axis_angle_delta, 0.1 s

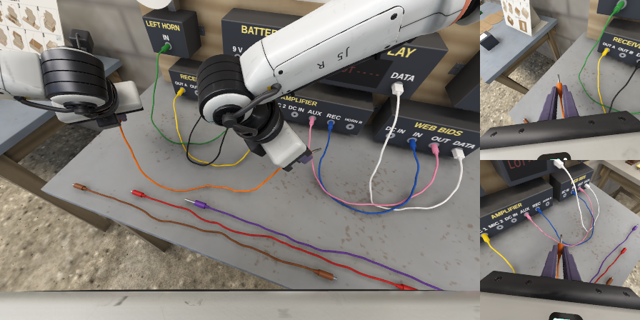R 406 -135 144, 26 -59 -77, -91 -40 0, 13. L 524 307 144, 56 38 -74, 46 -88 -10, 13. Base. Head 0 54. Camera 144 0 478, 59 0 -81, 0 -100 0

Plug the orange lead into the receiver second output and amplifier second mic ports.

right position: 2.4 1.0 -0.1; rotation: 0.00 0.00 1.00 9.0; gripper: 0.0
left position: 0.6 -1.6 -0.2; rotation: 0.12 0.06 -0.99 8.6; gripper: 0.0
base: 0.0 0.0 0.0
